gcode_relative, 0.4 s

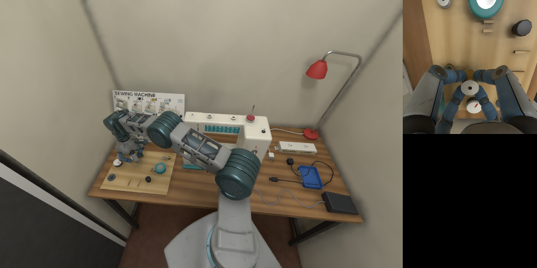R 635 221 785, 0 0 -100, -24 97 0, 26, tips 0 -22 157, 22 0 158, 0 23 157, -23 0 157. Base. Head -26 47. Camera 11 128 1533, 61 -30 -74, -44 -90 0

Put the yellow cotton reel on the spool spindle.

G91 G1 X-0.6 Y0.1 Z7.9 A0.0 B0.0 C0.0 S10.6
